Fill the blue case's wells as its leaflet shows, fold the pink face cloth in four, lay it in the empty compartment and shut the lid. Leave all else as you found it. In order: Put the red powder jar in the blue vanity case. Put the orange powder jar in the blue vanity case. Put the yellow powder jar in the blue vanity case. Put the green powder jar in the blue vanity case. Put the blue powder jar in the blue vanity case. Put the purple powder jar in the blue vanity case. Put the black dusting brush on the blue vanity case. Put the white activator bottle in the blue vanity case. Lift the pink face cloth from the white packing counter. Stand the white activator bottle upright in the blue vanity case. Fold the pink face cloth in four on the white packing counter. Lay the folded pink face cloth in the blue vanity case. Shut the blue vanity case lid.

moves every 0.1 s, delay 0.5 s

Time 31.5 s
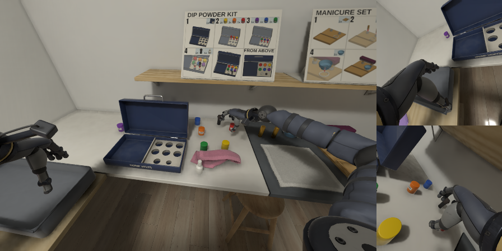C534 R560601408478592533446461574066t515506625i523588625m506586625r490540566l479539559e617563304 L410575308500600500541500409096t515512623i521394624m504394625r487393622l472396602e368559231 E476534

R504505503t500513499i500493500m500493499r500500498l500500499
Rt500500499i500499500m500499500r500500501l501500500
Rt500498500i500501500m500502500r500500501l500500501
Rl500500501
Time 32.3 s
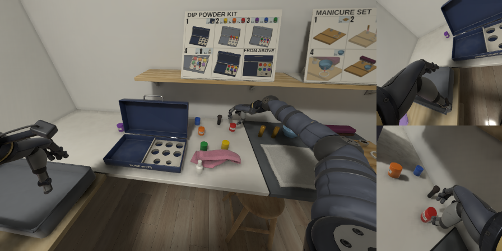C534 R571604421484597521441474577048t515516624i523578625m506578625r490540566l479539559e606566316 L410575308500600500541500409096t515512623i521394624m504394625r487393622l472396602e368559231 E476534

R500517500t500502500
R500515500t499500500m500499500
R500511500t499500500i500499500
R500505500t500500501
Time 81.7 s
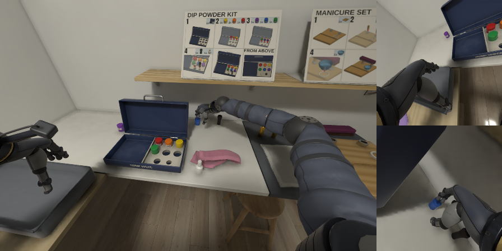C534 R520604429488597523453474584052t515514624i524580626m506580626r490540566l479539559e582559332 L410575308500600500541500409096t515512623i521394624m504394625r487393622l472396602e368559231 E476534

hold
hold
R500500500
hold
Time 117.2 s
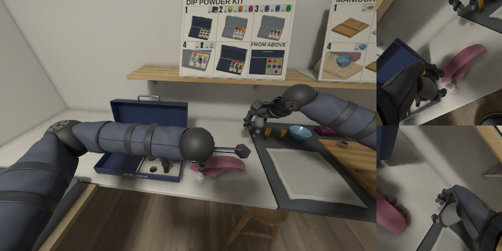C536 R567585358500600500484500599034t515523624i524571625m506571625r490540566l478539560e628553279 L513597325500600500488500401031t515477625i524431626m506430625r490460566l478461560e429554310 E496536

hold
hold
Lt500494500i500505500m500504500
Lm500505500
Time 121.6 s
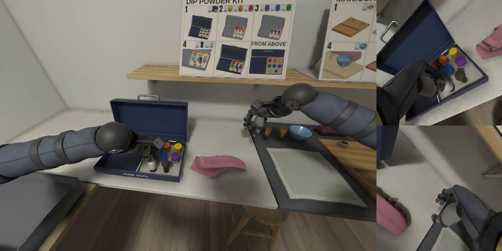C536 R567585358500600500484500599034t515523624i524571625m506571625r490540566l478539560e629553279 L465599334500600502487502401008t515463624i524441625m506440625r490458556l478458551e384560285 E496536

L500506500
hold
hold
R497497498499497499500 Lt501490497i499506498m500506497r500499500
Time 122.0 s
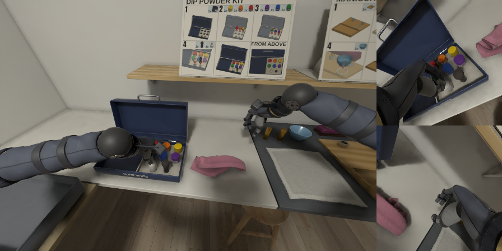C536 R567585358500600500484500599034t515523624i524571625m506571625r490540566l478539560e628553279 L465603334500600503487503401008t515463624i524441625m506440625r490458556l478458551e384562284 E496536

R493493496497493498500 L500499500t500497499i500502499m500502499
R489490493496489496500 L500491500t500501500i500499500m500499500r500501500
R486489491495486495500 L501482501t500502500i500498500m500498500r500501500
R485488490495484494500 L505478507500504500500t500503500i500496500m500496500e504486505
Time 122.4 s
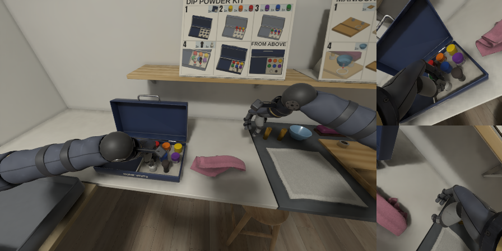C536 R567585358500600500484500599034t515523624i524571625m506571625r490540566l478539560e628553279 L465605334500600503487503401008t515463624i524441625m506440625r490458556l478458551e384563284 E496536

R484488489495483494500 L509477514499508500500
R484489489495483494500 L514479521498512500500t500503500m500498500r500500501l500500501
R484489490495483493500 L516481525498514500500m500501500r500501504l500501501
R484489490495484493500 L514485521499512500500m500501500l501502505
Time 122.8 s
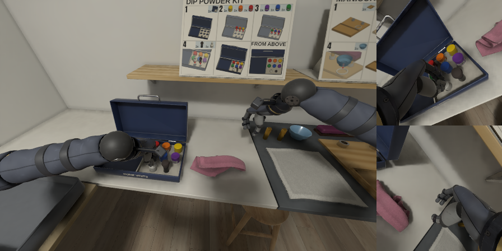C536 R564582356505600496472505596034t515523624i524571625m506571625r490540566l478539560e626551282 L465603334500600503487503401011t515465625i524440625m506439625r490458556l478458551e384561285 E496536

R485489490496485493500 L509490514500508500500r500501507l501501503
R488491492498488495500 L504495506l501501505
R492494494499492497500 L501498502r500500504l500501504
R497497497499496498500 Lr500500502l500501504
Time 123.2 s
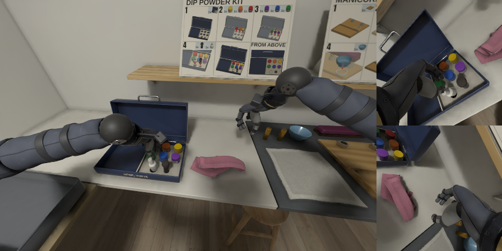C536 R558577351516598491450516585034t515523624i524571625m506571625r490540566l478539560e622548288 L470594341500600500474500403017t514469624i524437625m506436625r490458557l478458551e388557289 E496536

R499499499 Lr500500502
hold
hold
B496500498
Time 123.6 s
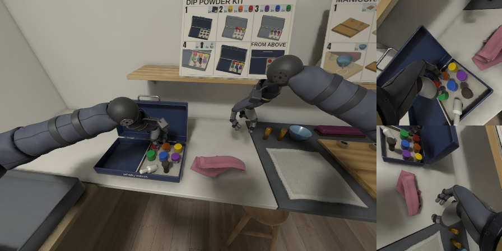C536 R552573347526596491436525573034t515523624i524571625m506571625r490540566l478539560e618545292 L473590346500600500464500407018t514469624i524437625m506437625r490460564l479460556e391556291 E496536

B483500492
B467500485
B456501481
B452501480
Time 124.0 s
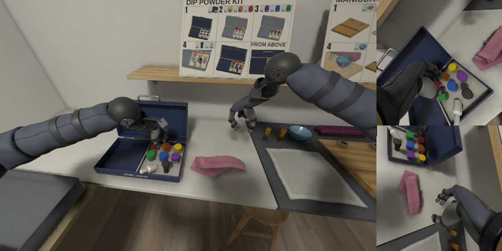C536 R552573347528596491435526571034t515523624i524571625m506571625r490540566l478539560e617545293 L473590346500600500465500406018t514469624i524437625m506437625r490460566l478461559e391556291 E496536

B457500483
B470500490
B487500495
hold
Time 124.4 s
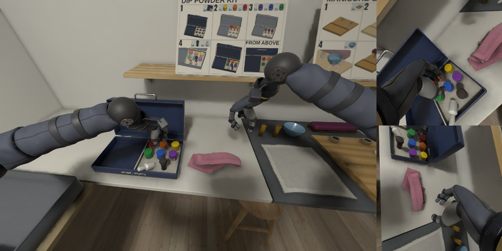C537 R552573346528596490435527571034t515523624i524571625m506571625r490540566l478539560e619545287 L473591346500600499465499406018t514469624i524437625m506437625r490460566l478461559e392555288 E496536

hold
hold
hold
hold
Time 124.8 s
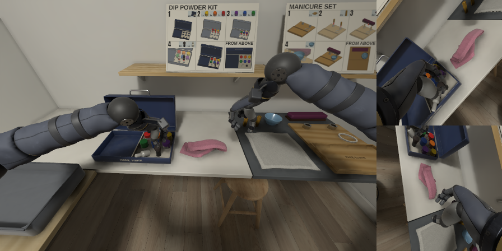C536 R552572347528596491435525571034t515523624i524571625m506571625r490540566l478539560e617545294 L473590347500600501465501406018t514469624i524437625m506437625r490460566l478461559e391556292 E496536

hold
hold
hold
hold
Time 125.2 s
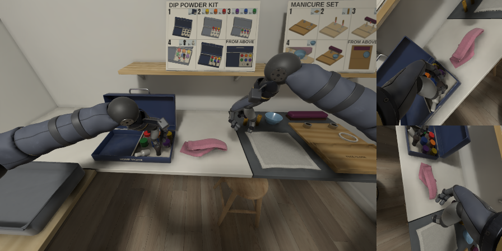C537 R552573347528596490435526571034t515523624i524571625m506571625r490540566l478539560e618545292 L473590346500600500465500406018t514469624i524437625m506437625r490460566l478461559e391556291 E496536

Li500499500
Lt500505501i499493502m500503498
Lt500518502i498480503m499515486
Lt500532501i494468501m499518469
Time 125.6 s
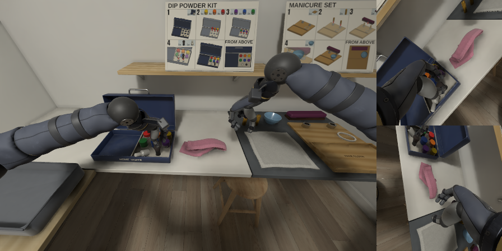C536 R552573347528596491435526571034t515523624i524571625m506571625r490540566l478539560e618545293 L473590346500600500465500406018t514469624i524437625m506437625r490460566l478461559e391556291 E496536

Lt500535498i495467497m501514459
Lt501525496i494479495m501505467
Lm501500483
Lm500500493
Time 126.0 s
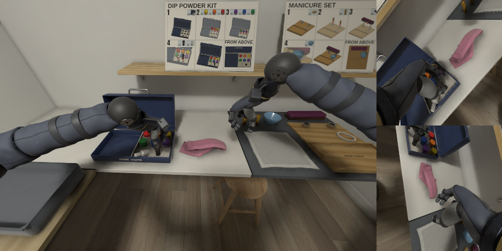C536 R552573347528596491435526571034t515523624i524571625m506571625r490540566l478539560e618545293 L473590346500600500465500406022t514472625i523432627m506439623r490460566l478461559e391556291 E496536

Lm500500498
hold
hold
hold
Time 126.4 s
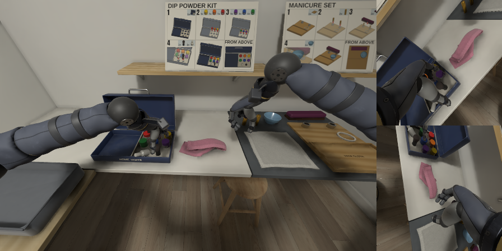C536 R552573347528596491435526571034t515523624i524571625m506571625r490540566l478539560e618545293 L473590346500600500465500406067t515509624i517398625m506457578r490460566l478461559e391556291 E496536

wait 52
R500495500 L502500501500503500500t500499501i500499500
R500492500 L505501501500507500500t500497501i500502500
R500498500 L509503502500511500500
R500506500 L512506503500515500500t500497501i500504501
R500507500 L513507504500516501500t500496501
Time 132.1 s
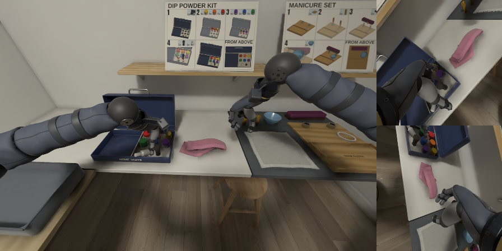C536 R552573347528596491435526571034t515523624i524571625m506571625r490540566l478539560e618545293 L473590346500600500465500406071t515512623i516396624m506457575r490460566l478461559e391556291 E496536

L512507504500517501500t500495501i500504501
R500500500 L512506504500517500500t500497501i500505501m500500499
L512506504500517499500t500494501i500510501m500500497r500500498l501499498
L511506505499517500500t499497500i499503500m501500500r500500499l501500500
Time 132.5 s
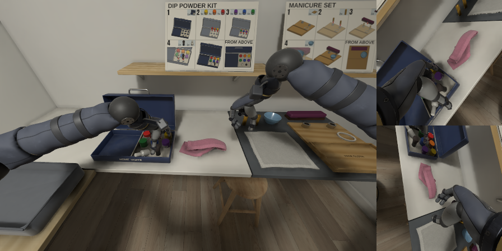C536 R552571347528596491435526571034t515523624i524571625m506571625r490540566l478539560e617545293 L476591347500600500453500412067t515510624i516398624m506457575r490460566l478461559e392557293 E496536

L511506505499517500500t499499499i499502499m500500501r500500501
L511506505500517500500t500500499r500500501
L511506505500517500500t500498499i500503499
L511505505500517500500t500497500i500503500
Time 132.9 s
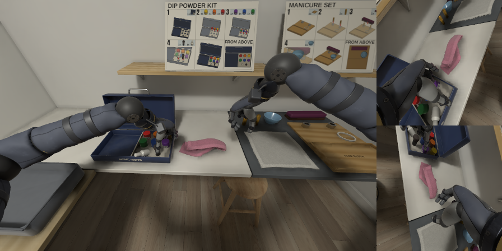C536 R552573347528596491435526571034t515523624i524571625m506571625r490540566l478539560e617545293 L481594349499600500432499426060t515505625i516404626m506457574r490460566l478461559e395560295 E496536

L512504505500517500500t500496500i500505500e515502509
L512504505500517500500t500495500
L512504505500517500500i500505500
L512505505500517500500t500496500
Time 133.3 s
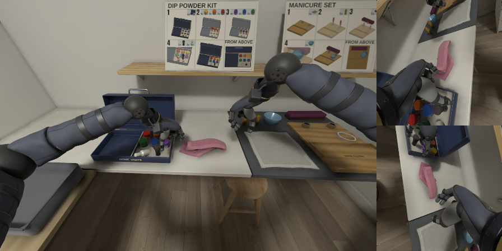C536 R552573347528596491435526571034t515523624i524571625m506571625r490540566l478539560e617545293 L485596351499600499418499443055t515502625i515408625m506457574r490460566l479461559e399562297 E496536

L513505505500517500500t500496500i500505500
L514505504500517500500t500496500i500503500
L514506504500516500500t500496500i500505500
L515507505500515501500t500496500i500503500
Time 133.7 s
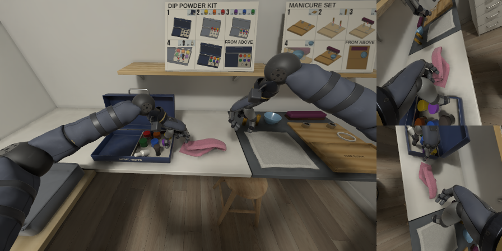C536 R552573347528596491435526571034t515523624i524571625m506571625r490540566l478539560e617545293 L490598353499600499406499466047t515497625i515413625m506457574r490460566l479461559e405563301 E496536

L516509505501515501500t500496500i500505500
L517510504501514500500t500496500
L516511503500513500500t500496500i500503500
L512512503500510501500t500496500
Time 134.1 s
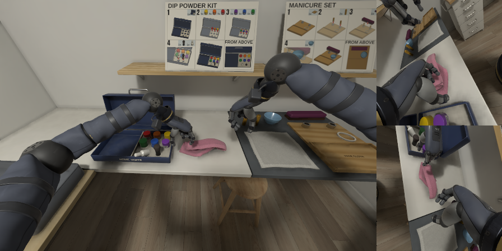C536 R552573347528596491435526571034t515523624i524571625m506571625r490540566l478539560e617545293 L496601355499600499400499491040t515492624i515418625m506457574r490460566l479461559e414566305 E496536

L507512502501506501500t500496500
L503508501t500498500i500503500
Lt501493499i501508499m500500498r500500498l500500499
Lt500498500i500502500m501500500r500500499l500500501
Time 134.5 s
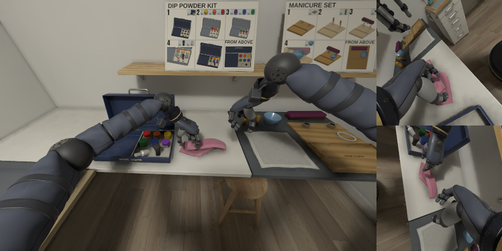C536 R552573347528596491435526571034t515523624i524571625m506571625r490540566l478539560e617545293 L504605358498600500401498516032t515487624i515423625m506457574r490460566l479461559e429567309 E496536

Li500497500m500500501r500500501l500500501
L499502500i499498500r500500501
L499509500t500496500i500505500m499500500l500500499
L499516501500499500500t500497500i500502500l500500499e499505499
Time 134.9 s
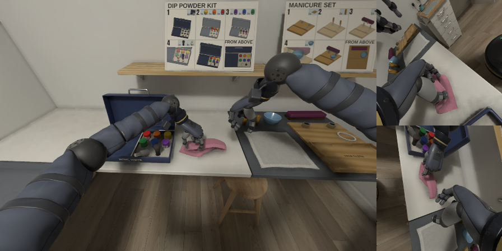C536 R552573347528596491435526571034t515523624i524571625m506571625r490540566l478539560e617545293 L507609358497600501403497524027t515483624i515426625m506457574r490460566l479461559e433569310 E496536

L499519501t501491499i501507499m500500499r500500499e499506499
L499518501500499500500t501480495i502517495m501500497r500500497l500499498
L499515500t499501500i499499500m500500501r500500501l500500501
L500510500i499493502r500500501
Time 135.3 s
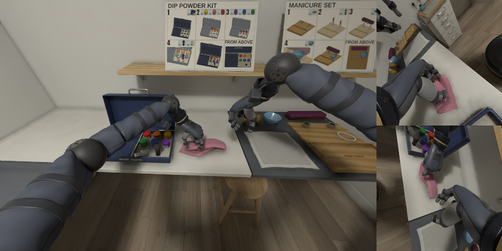C536 R552573347528596491435526571034t515523624i524571625m506571625r490540566l478539560e617545293 L506610359497600501403497523024t515481624i515426625m506457574r490460566l479461560e432569310 E496536

L500505500t499511502
Lt500505501i499495501
Lt500497501i499500501
Lt500495501i499502501
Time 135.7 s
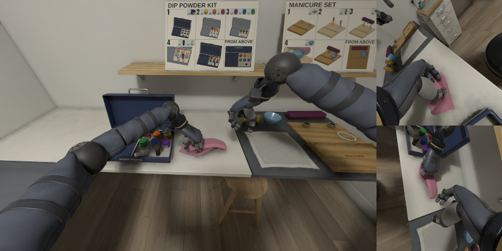C536 R552573347528596491435526571034t515523624i524571625m506571625r490540566l478539560e617545293 L506617359497600501403497522009t516470623i516436624m506457573r490460565l478461559e432571309 E496536

Lt500494500
Lt500493499i500504500
Lt500493500i500505500
Lt500495500i500505500
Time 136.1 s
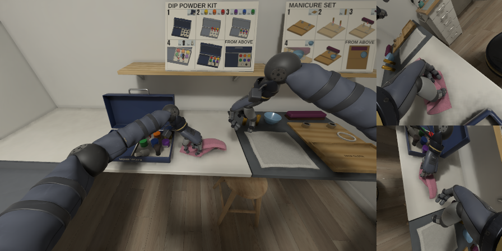C536 R552572347528596491435526571034t515523624i524571625m506571625r490540566l478539560e617545293 L506619359497600501403497522016t515476624i516433625m506457574r490460566l478461560e432573309 E496536

Lt500496500i500505500
Lt500494500i501506500
L499503500i501506500
Lt500494500i501506500
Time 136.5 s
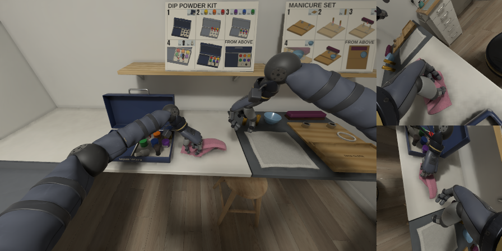C536 R552572347528596491435526571034t515523624i524571625m506571625r490540566l478539560e617545293 L506619359498600501403498522009t515470625i515435626m506457574r490460566l478461560e432573309 E496536

Lt501493499i501507499
Lt500491499i501507499
Lt501488497i502510497l501500499
Lt503471487i505528487m500500497r500499498l501499498
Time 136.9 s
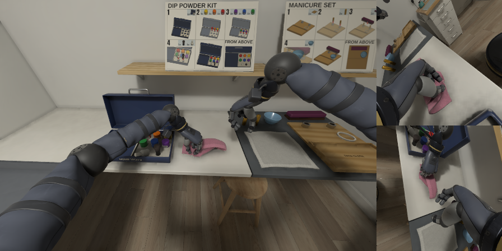C536 R552572347528596491435526571034t515523624i524571625m506571625r490540566l478539560e617545293 L506619359498600501403498522000t515464625i516442626m506457574r490460566l478461560e432573309 E496536

Lt506456475i509542474r500500497l501500497
Lt507452470i510546469m501500497r500500497
L499502500i510545469m501500497r500500497l500500497
L499494500m500500497r500500497
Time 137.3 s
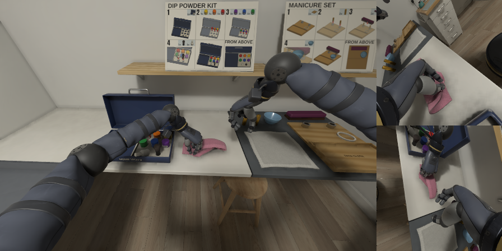C536 R552572347528596491435526571034t515523624i524571625m506571625r490540566l478539560e617545293 L506619359498600501403498522000t515462626i516444627m506457574r490460566l478461560e432573309 E496536

L499484500m500500497r500500497l501499498
L500475501m500500497r500500497l501499498
L501471501500499500500t508455471m500500497l500499498
L503467503499495500500m500500497r500499497l500500498
